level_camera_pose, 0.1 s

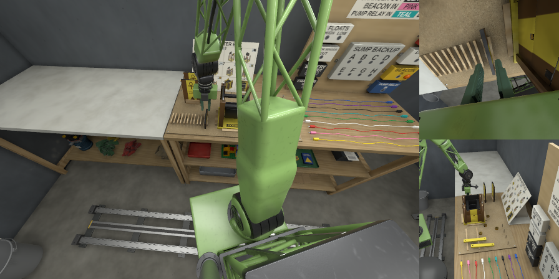R -20 512 574, 0 100 0, 100 0 -8, 24. Camera 599, 0 81 59, 100 0 0
R495628394500600500600500492024

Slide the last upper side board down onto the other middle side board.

R495633393500600500600500492024
